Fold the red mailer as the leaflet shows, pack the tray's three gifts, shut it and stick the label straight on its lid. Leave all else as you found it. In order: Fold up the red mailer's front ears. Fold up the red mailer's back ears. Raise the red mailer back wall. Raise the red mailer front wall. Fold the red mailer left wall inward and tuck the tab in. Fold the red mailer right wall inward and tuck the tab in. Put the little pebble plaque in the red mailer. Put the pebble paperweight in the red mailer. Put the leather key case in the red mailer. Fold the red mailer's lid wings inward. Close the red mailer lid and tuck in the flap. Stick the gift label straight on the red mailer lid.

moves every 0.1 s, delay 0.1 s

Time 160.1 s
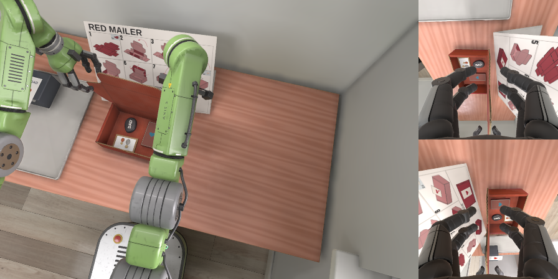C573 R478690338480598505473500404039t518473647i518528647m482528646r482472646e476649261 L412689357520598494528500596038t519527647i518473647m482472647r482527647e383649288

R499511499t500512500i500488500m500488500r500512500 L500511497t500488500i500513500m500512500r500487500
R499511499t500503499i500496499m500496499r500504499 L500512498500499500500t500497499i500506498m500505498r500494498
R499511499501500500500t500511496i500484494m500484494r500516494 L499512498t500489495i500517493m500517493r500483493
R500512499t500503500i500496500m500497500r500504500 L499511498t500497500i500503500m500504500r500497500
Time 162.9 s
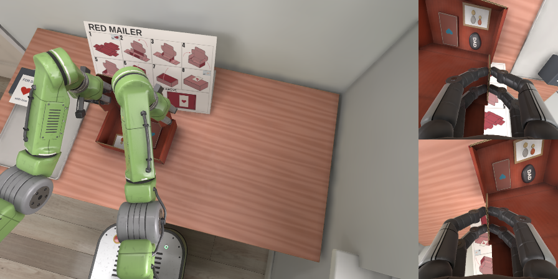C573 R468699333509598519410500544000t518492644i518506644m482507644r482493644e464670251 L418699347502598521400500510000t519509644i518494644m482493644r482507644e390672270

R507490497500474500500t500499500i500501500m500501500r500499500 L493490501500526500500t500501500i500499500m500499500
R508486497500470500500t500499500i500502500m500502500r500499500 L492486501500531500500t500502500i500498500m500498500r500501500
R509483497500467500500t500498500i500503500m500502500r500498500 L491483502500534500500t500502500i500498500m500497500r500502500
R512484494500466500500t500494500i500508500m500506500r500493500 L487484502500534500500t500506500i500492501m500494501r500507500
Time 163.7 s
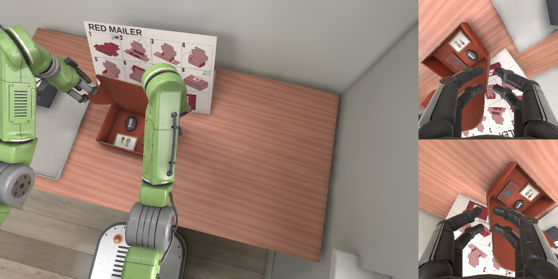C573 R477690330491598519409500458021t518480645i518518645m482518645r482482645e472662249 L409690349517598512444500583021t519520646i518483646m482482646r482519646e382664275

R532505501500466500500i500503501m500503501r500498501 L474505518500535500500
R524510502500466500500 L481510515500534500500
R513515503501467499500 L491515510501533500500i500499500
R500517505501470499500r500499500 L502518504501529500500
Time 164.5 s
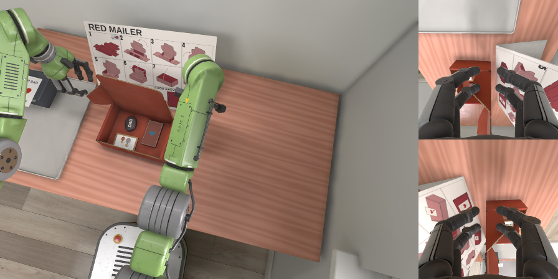C573 R486700334479598506472500404029t518477646i518523646m482523647r482477647e479654257 L403700357520598494527500596029t519523646i518477646m482477646r482523646e378655286

R472497506 L527497490500499500500
R475497504501505500500 L523498490500495500500
R480499502501511500500 L517499490500489500500
R486500498500520501500 L511500489500480500500m500500501
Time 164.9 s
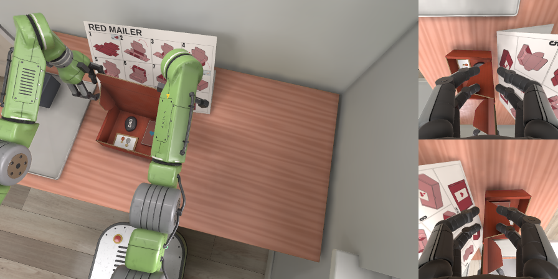C573 R474699337480598506470500404029t518477646i518523646m482523647r482477647e474655258 L415699354520598495525500597029t519523646i518477646m482477646r482523646e384657284

R489500494500528501500 L506500490500473500500
R491500495500530500500 L504500491500470499500
R492500498500529500500 L505500493500471499500
R492500500500528500500m500501500 L506500496500472500500
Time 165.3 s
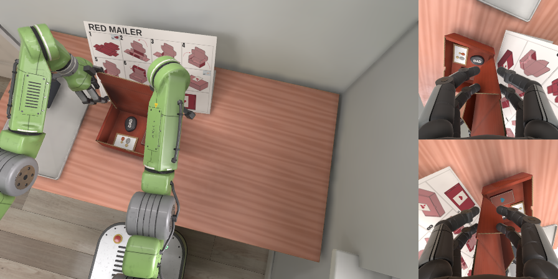C573 R469699336484598513439500421029t518477646i518523646m482523647r482476647e471661254 L418699350520598503489499599029t519523646i518477646m482477647r482525647e385663278

R493500501500527500500r500501500 L507501497500472500500r500497499
R493500501500527500500 L507501496500473500500m500499500
R493500500500526500500 L506500496500474500500r500496499
R494500499500520500500 L505500496500479500500
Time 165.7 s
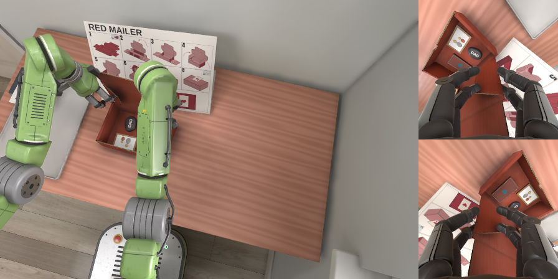C573 R467699337490598518412500453029t518477646i518523646m482523647r482476647e468665253 L421699350518598511450499587029t519523646i518477646m482477647r482525647e387668275

R496499499500514500500 L503500497500486500500
R498499500500508500500r500502499 L501499498500493500500r500495499
hold
Lr500495499
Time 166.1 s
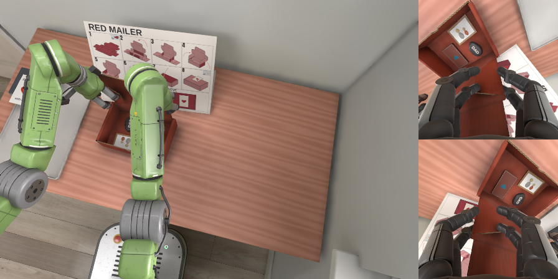C573 R465700337495598520404500474029t518477646i518523646m482523647r482476647e466666252 L422700349515598515432499573029t519523646i518477646m482477647r482525647e388669273

Rr500502500
R500499498500499500500t500497500i500503500m500503500r500499500 Lt500504500i500496500m500496500r500498499
R501499498500495500500 L499499499500505500500t500509500i500491500m500489500r500505500
R503499498500490500500m500503500r500498500 L497499500500511500500t500514500i500486500m500482499r500513500
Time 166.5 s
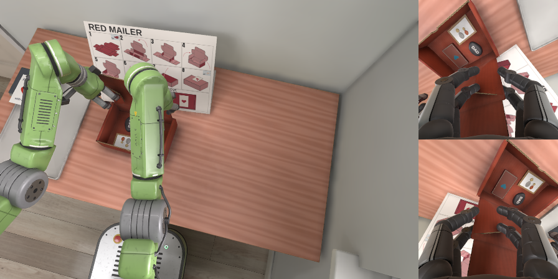C573 R465700337494598520404500472032t518476646i518524646m482524647r482476647e466666252 L422700349515598515433499574033t519525646i518475646m482475647r482524646e388669273

R505499498500482500500 L494499502500519500500t500516500i500483500m500476498r500521499
R507499498500475500500r500499500 L492499503500526500500t500517500i500482500m500473497r500522499
R509499498500471500500r500499500 L491499503500531500500m500478497r500514500
R510499498500468500500 L490499503500533500500i500493500m500495500
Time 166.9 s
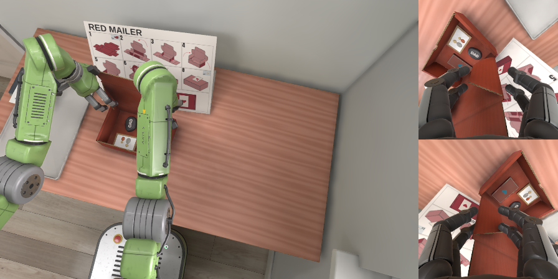C573 R467699337489598517417500445035t518474646i518525646m482527647r482475647e468665253 L420699350519598509459499591072t519545646i518456647m482448645r482545646e386667275

R513499498500467500500 L486498506500534500500m500506502
R517497498500467500500m500499500 L482498507500533500500m500509502
R522491498500468499500 L476503502500531498500r500499500
R524484498499471496500m500498500 L472511494500526496500m500503501
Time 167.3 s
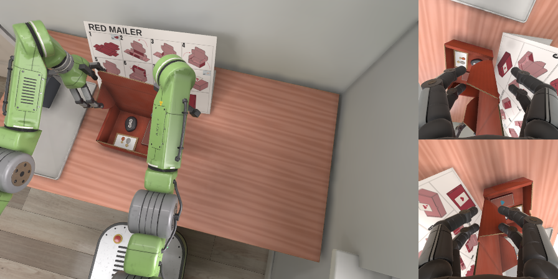C573 R474699336482598509453500412035t518474646i518525646m482527647r482474647e473659256 L414699352521598498508500600080t519548646i518452647m482449646r482549647e383661281

R517470500497482491500e505484509 L471523478499515493500e480514484
R508459503496494487500 L475534464498505491500
R501463504496499488500 L489541466498501493500
R500474501497500491500 L502542477498500496500
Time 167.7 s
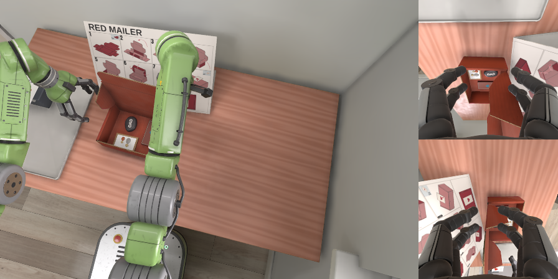C573 R481686337494600502473500404035t518474646i518525646m482526647r482474647e474649262 L403711342531595492527499596080t519548646i518452647m482451647r482548646e375667274

R501488500 L509533489499500498500
L510521495
R501500500 L507510498
hold
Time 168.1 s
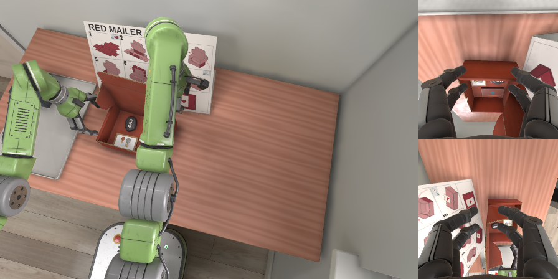C573 R481681338499600500473500404035t518474646i518525646m482525647r482474647e473642264 L407724338533594491527500596080t519548646i518452647m482451647r482548646e374675267

hold
hold
R499499498500500499500
hold
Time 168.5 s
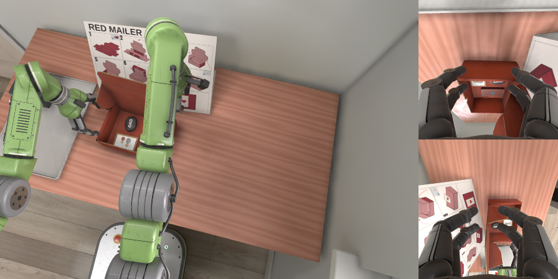C573 R481681337500600500473500404035t518474646i518525646m482525647r482474647e473642264 L407724338533594491527499596080t519548646i518452647m482451647r482548646e375676267

R497500500t500505500i500495500m500495500r500505500 L500502500
R490500503e496497504 L500506500
R481500505t500505500i500495500m500495500r500505500e492494505 L500509501499500500500
R473500507t500505500i500495500m500495500r500505500e489492506 L500510501
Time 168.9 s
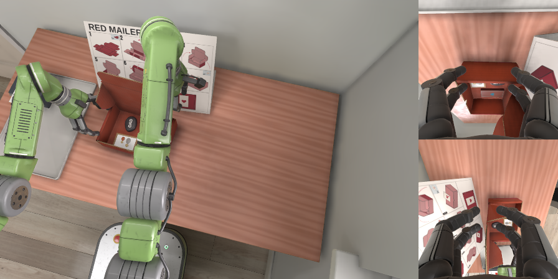C573 R478681339500600500473500404027t518479646i518522646m482522647r482478647e471642265 L407726338533594491527500596080t519548646i518452647m482451647r482548646e375676267

R467501509t500505500i500495500m500495500r500505500e486494508 L499509501
R464501511t500505500i500495500m500495500r500505500 L499512500500500501500m500502500r500502500
R463502512t500505500i500495500m500495500r500505500 L499513499
R464502513t500505500i500495500m500495500r500505500 L499513498m500504501r500503501
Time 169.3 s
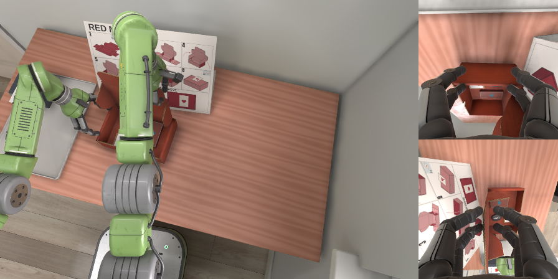C573 R464682342500600500473500404016t518485646i518516647m482516647r482483647e465639268 L407727339534594490527500596080t519548646i518452647m482448646r482546646e375676269

R468502512t500505500i500495500m500495500r500505500 L499513498m500505501r500504501
R474501510t500505500i500495500m500495500r500505500 L499513498499501502500m500506502r500505502
R480501507t500505500i500495500m500495500r500505500 Lm500507502
R486500505501501501500t500505500i500495500m500495500r500505500 Lm500508502r500505502
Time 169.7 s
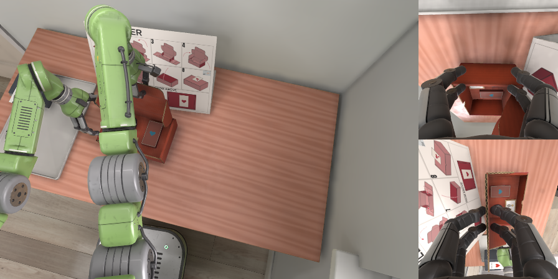C573 R451683347501600500473500404004t518491647i518510647m482510647r482489647e459638272 L407727339534593490528500596080t519548646i518452647m482448646r482546646e375675270

R492500502504501500500t500504500i500495500m500495500r500505500 Lr500506502
R497500499508500498500t500504498i500494497m500493497r500506497 Lm500509501
R499502496514500496500t500514493i500480490m500480489r500519490 Lr500506502
R498502496519500494500t500522486i500469480m500469479r500530480 Lm500510501r500507502
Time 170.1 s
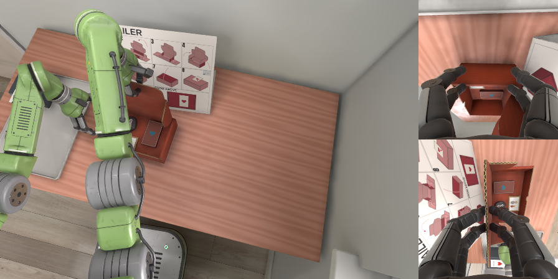C573 R448683347502600508472509404000t518493647i518508647m482508647r482492647e456642271 L407727339534593490528500596080t519548646i518452647m482449646r482547646e375675270

R498503495524500493500t500525484i500467477m500466476r500533477
R498503495527500492500i500468478m500467478r500533478 Lm500511501
R499505494529500491500i500469479m500468479 Lr500507501
R499507494531500490500i500469480 Lm500511501
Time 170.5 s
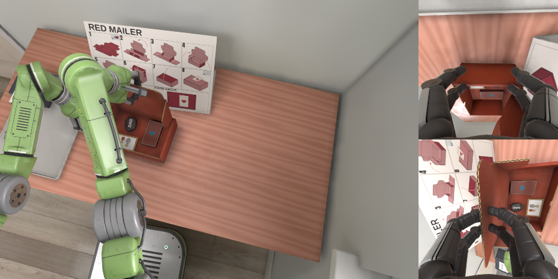C573 R447683346512589544475545414000t518493646i518506645m482506645r482493646e454660255 L407727339535593491528499596080t519548646i518452647m482450646r482547647e374676270

R498509494531500490500m500469480 Lr500507501
R498511495532500491500 Lm500511501
R499513497533500491500
R499515498532501490500 Lm500511501r500507500
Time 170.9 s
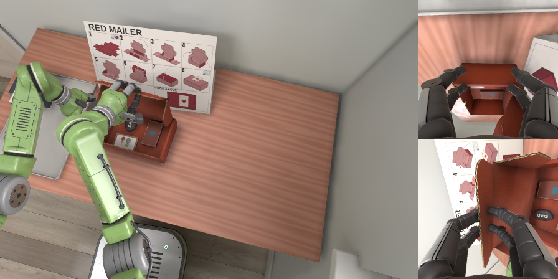C573 R447685343523558578484582445000t518493647i518506645m482506645r482493646e455680232 L407727339535593490528499596080t519548646i518452647m482451647r482548647e375675270

R500516499532501490500
R501517501533500490500 Lr500506500
R501518502532500490500
R501518503529500491500
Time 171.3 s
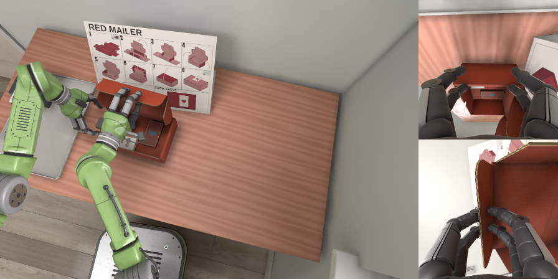C573 R447689343528512595496599489000t518493647i518505645m482506645r482493646e460692216 L407727339535593490528500596080t519548646i518452647m482452647r482549646e375675270

R501517504526500492500i500470481m500470481r500534477
R502516506524500492500 Lr500505501
R502516506523500492500
R501514506521500493500
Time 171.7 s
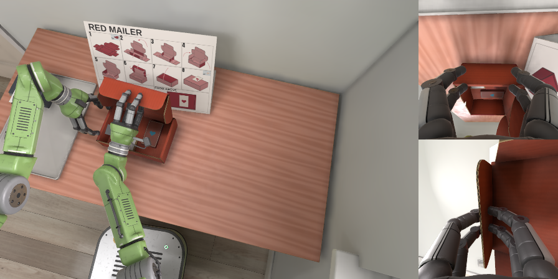C573 R447693344527472592508596527000t518493646i518505645m482505645r482493646e460697216 L407727339534593490528500596080t519548646i518452647m482452647r482549646e375675270

R501512506516500495500 Lr500505501
R500508504508499497500 Lr500505501
R500504503502500499500t500526483i500471481 Lr500505501
R500503502
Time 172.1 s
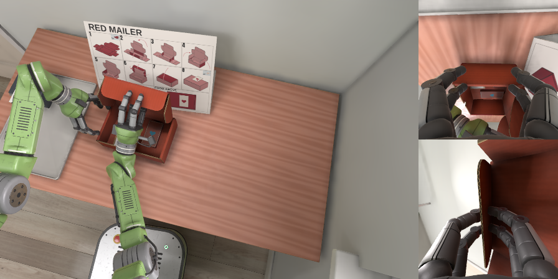C573 R447695345524453585513588546000t518493646i518505645m482505645r482493646e457696226 L407727339534593490528500596080t519548646i518452647m482451647r482548647e375675270

hold
Rt500522487i500474485m500474485r500530481 Lm500511500
R499502501496500501500t500510496i500489495m500488495r500514494
R499500499490500503500t500499500i500500501m500500501r500500501 Lr500505501
R499496497483501505500t500499500i500501500m500501500r500499500
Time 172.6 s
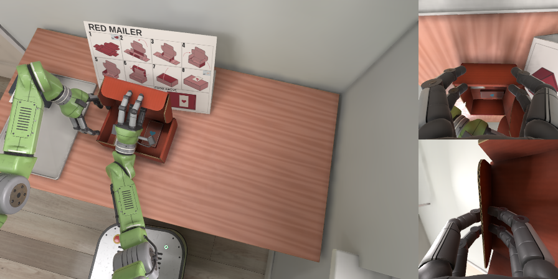C573 R447695345525455585512589544000t518493647i518506645m482506645r482493646e457696225 L407727339534593490528500596080t519548646i518452647m482452646r482548647e375675270

R499493495477501507500t500499499i500502499m500502499r500499499
R498490494474500508500t500500499i500502499m500502499r500500499
R497488494473499508500t500497499i500505500m500505500r500497499 L501513498499499503500
R496487494472499509500t500491499i500511501m500511501r500491499
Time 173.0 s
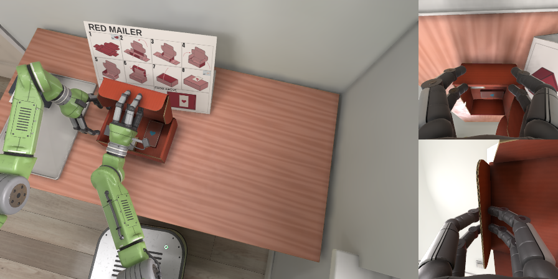C573 R446693343529485595504599515003t518489647i518507645m482507645r482489647e461697214 L407727339535593490529499596080t519548646i518452647m482453646r482549647e375675270

R494486494469500509500t500484499i500516501m500516501r500483499 L501513499m500509501r500504500
R490483492467500510500t500483500i500519501m500519501r500482500
R485479488466499510500i500515501m500515501
R483475491466499510500i500510500 Lm500509501r500504501
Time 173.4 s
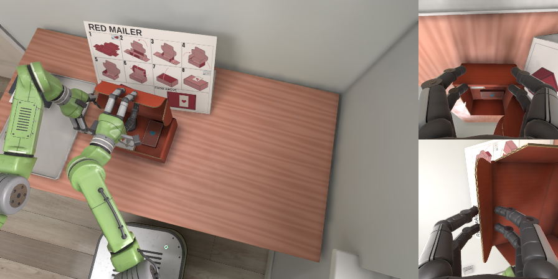C573 R444686339528530591490595471033t518474646i518522646m482522646r482475646e459691216 L407727339534593490528500596080t519548646i518452647m482453646r482549646e375675270

R483471505466499510500t500498500m500505500
R486472520466500510500i500502500m500502500 Lm500509501
R492480530468500509500
R498490534470500509500 Lm500508501
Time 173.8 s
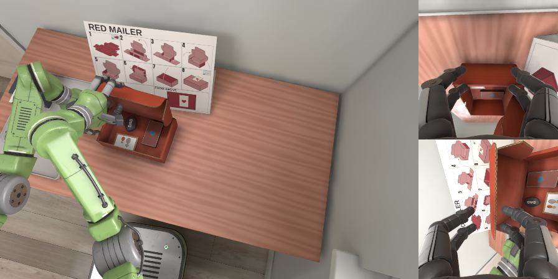C573 R436676339519573565479568430048t518468646i518532646m482532647r482469646e450673240 L407727339534593490529500596080t519548646i518452647m482453646r482548646e375675270

R502501530472500509500 Lr500504501
R504510522474500508500e506435540 Le502504498
R503512514480500506500 Lm500509502
R503509508487500505500
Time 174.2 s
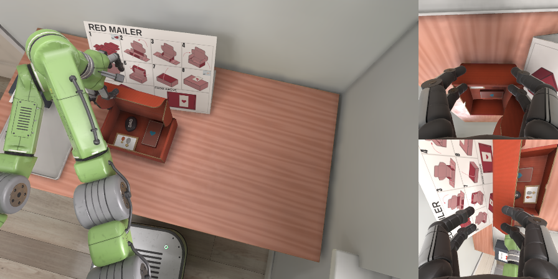C573 R435676350509595529474530408048t518468646i518532647m482532647r482468646e448647264 L407727339534593490528500596080t519548646i518452647m482451646r482547646e375676270

R502507504493500503500 Lr500506501
hold
R501501501 Lm500510501
Lr500507501
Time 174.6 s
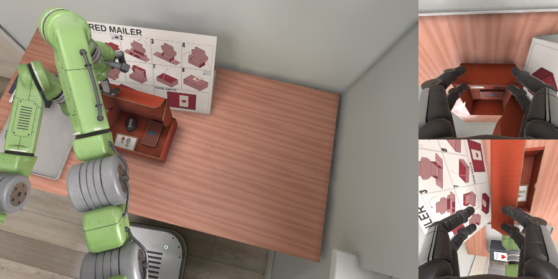C573 R435678352504599516473517405048t518468646i518532647m482532647r482468646e449638270 L407727339534593490529500596080t519548646i518452647m482451647r482547646e375675270

R501502500
R500508498495500501500
R500514495490500503500 L501513497r500507501
R500518493489500503500
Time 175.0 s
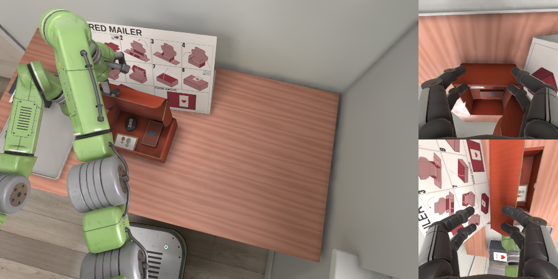C573 R435679351504599514473514405048t518468646i518532647m482532647r482468646e450638271 L407727339534593490529500596080t519548646i518452647m482452647r482548647e375676270

R499520492491500503500
R497520490495500502500
R497520489
R498521489m500501500 Lm500510500r500508500
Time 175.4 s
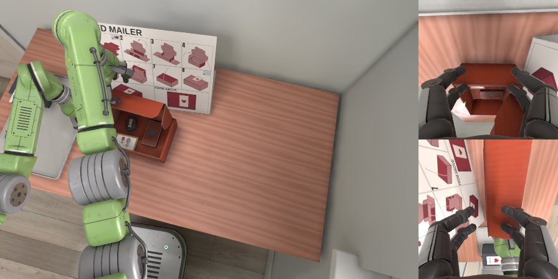C573 R434687347500600501472501404048t518468646i518532646m482532647r482468646e450638273 L407727339534593490528500596080t519548646i518452647m482452647r482547647e375676270

R498522489
R496523484
R494524478
R493525475502500499500 Lr500507501
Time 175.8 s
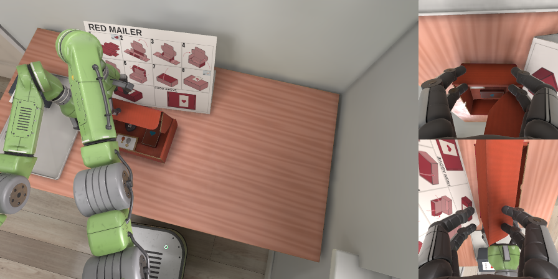C573 R432695341500600501472501404048t518468646i518532646m482532646r482468646e450646267 L407727339534593490528500596080t519548646i518452647m482452646r482548646e375676270

R493526474505500498500 Lm500509501
R493528475510500497500
R494528478513500496500
R496525482512500496500i500498500m500498500
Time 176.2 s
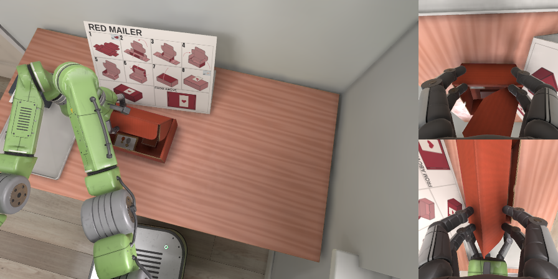C573 R429705330502600509472509404051t518467646i518534647m482534647r482467646e450659253 L407727339534593490528500596080t519548646i518452647m482452646r482548646e375676270

R498520488510500497500t500505499i500491498m500492498r500507499
R499512495506500498500t500506499i500489498m500489498r500509499 Lm500508501
R501506500
Rm500493499r500508499
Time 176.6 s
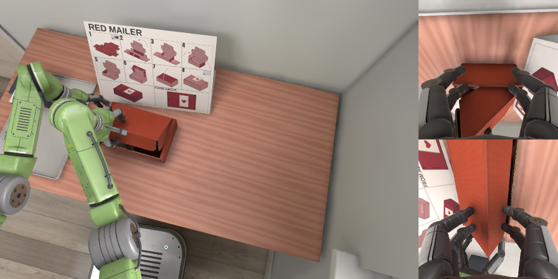C573 R427712325507597524473525407047t518469646i518532646m482532646r482469646e451670241 L407727339534593490528499596080t519548646i518452647m482453646r482549647e375676270

Ri500494499
Rt500502500i500497500m500498500r500504500
Rt500501500i500499500m500499500r500502500
R501506499505500498500t500500501i500499500m500501500r500501500 Lm500507502
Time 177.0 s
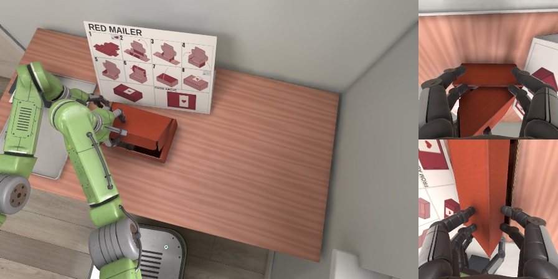C573 R427712325507597524473525407044t518470646i518530646m482530646r482470646e451670241 L407727339534593490528499596080t519548646i518452647m482452646r482548647e375676270

R500511496512500496500t500499500i500501500
R500514494515500496500r500499500
R500514495513500496500
R500513496511500496500t500499500m500500501 Lm500507501
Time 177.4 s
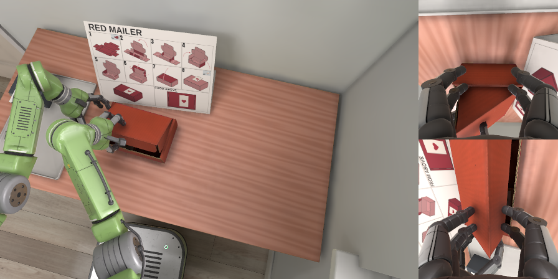C573 R427716323511591539475541412047t518469646i518532646m482532646r482469646e452676233 L407727339534593490528500596080t519548646i518452647m482452647r482548647e375675270

R499512497510500497500
R500511497510500498500m500499500
R500509497509500498500t500501500i500498500m500497500r500502500 Lr500507500
R499508497503500499500t500502500i500497500r500503500 Lm500506500
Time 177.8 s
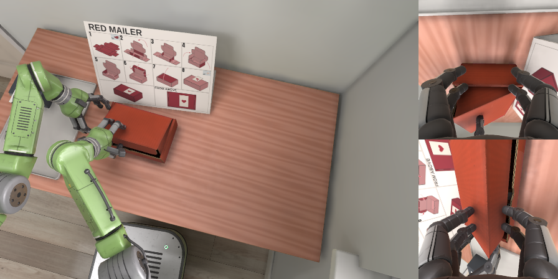C573 R427720321515584552477554419049t518468646i518532646m482532647r482468646e454681224 L407727339534593490528500596080t519548646i518452647m482453647r482548647e375675270

R499508497495500501500
R500507496487500504500m500497499r500504499
R499505495481500506500r500504499
R499505496477500507500t500501500m500500499r500503500
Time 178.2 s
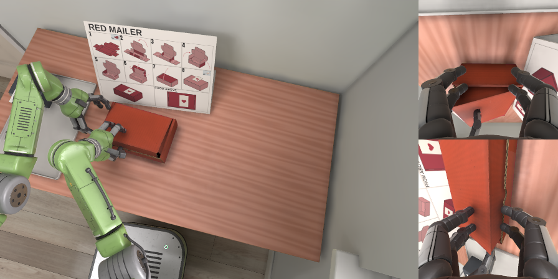C573 R426723319512590542475544414046t518468646i518530646m482530646r482468647e454681224 L407727339534593490528500596080t519548646i518452647m482452646r482548646e375676270

R500504498476500507500i500501500m500501500r500501500
R500504500479500506500t500501500r500502500
R501505501483500505500t500499500i500502500m500502501r500501500
R501506501488500504500
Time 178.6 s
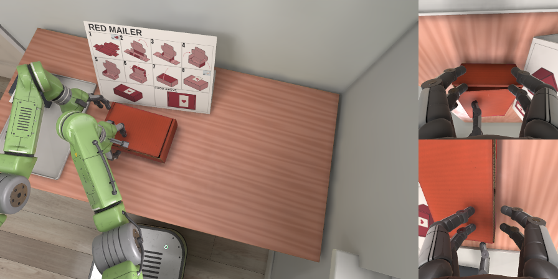C573 R425725317504599512472512405045t518469646i518530646m482530646r482467647e451674237 L407727339534593490528500596080t519548646i518452647m482452646r482548646e375676270

R501504501493500502500 Lm500506502
hold
hold
R501501501500500500500 L501501501500500500500
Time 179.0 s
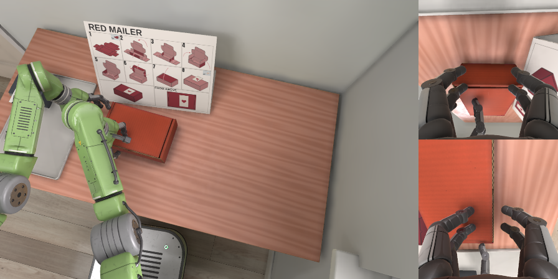C573 R425725317501600503472504404048t518468646i518531646m482532647r482467646e451671243 L407727339534593490528500596080t519548646i518452647m482452646r482548646e375676270

Rr500502500 Lr500507501
Lr500502500
Rr500500501 Lr500496500
Rr500499501 Lm500505500r500494500
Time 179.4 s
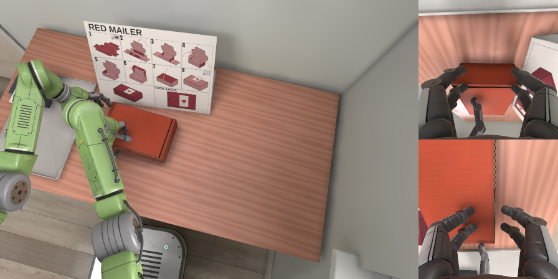C573 R425725317501600503472503404048t518468646i518531646m482532647r482470646e451671243 L407727340535593489529500596080t519548646i518452647m482452648r482554647e375675270

R500501498r500499501 L500502497
R499502496498500500500r500499501 L501508496501499502500
R499504494497499500500 L501514494500499503500m500503500r500497500
R499505495497499500500 L501515494m500503500
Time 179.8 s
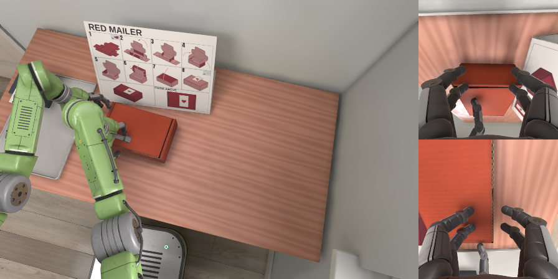C573 R425725316500600502472502404048t518468646i518531646m482532647r482466647e451671243 L407727340534594490528500596080t519548646i518452647m482454647r482550647e375676270

R500507497 Lm500502500r500496500
Rr500506500 Lm500500501
Rr500507500 Lr500494501
Rr500507500 L501514495m500500502r500494501
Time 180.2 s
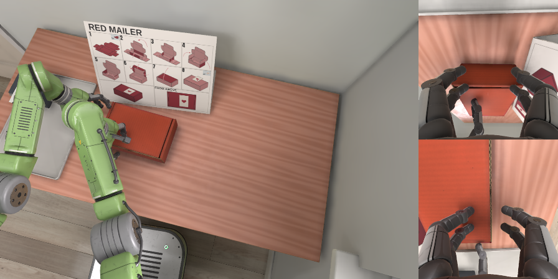C573 R425725316500600501472501404048t518468646i518531646m482532647r482464647e451670243 L407727339534594490528500596080t519548646i518452647m482454645r482551645e375676270

Rr500508500 Lm500500502r500494501
Rt500502500i500498500m500498500r500505500 L501512495t500498500i500502500m500505502r500493501
R500508498t500508500i500493500m500492500r500509500 L497502496t500492500i500508500m500510501r500489501
R500510497t500511500i500490500m500489500r500512500 L493487497t500488500i500512500m500513501r500485501
R499511496t500505500i500495500m500495500r500512500 L490465502501499502500t500489500i500512500m500512500
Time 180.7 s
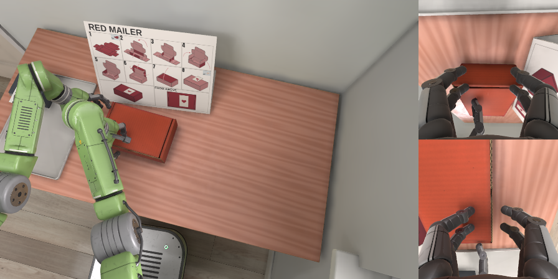C573 R425725316500600502472502404044t518470646i518529646m482530647r482465646e451671243 L406727339533594490528501596075t519546646i518454647m482457646r482549646e375676270

R499512494t500505500i500495500m500495500r500511500 L488446507503499502500t500489500i500512500m500510500r500488500
Rt500505500 L492441513506499503500t500491500i500505500m500505500r500490500
R499511493 L498440520509498504500t500496500i500505500m500504500r500495500
R499503493t500503500i500500501m500499500r500507500 L502441525511498505500t500497500i500504500r500495500
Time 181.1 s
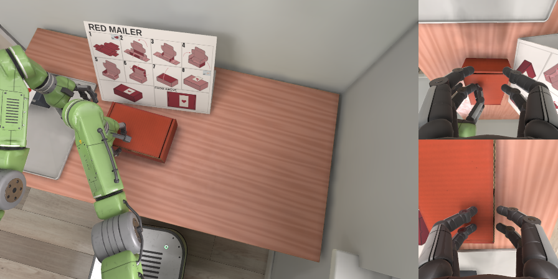C573 R425725317501600503472503404033t518473647i518522646m482522647r482469647e451671243 L402708342531595495526497596047t519531646i518468647m482470647r482532646e374670272

R499492493t500511497i500487496m500487496r500514497 L504444527512498505500t500496500i500508499m500507499r500494499
R499472497499499501500t500519493i500473489m500474489r500527491 L505448525512498505500t500499500i500502500m500501500r500499500
R497454501504499500500t500521492i500472487m500473487r500528489 L505452521512497504500t500497499i500505499m500505499r500495499
R490461505514496499500t500494503i500511504m500511504r500496503 L503464515509498503500t500501500i500499500m500498500r500501500
